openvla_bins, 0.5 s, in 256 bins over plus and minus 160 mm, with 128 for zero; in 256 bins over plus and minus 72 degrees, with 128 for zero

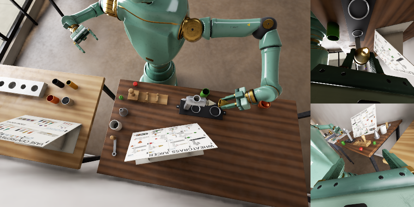R -431 -386 947, 68 73 -7, -73 68 5, 110. L 379 0 804, -70 26 67, -21 82 -54, 40. Base. Camera 949, -5 -29 -96

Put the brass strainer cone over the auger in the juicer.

128 128 128 128 128 128 255 119 130 128 130 128 125 70 128 128 128
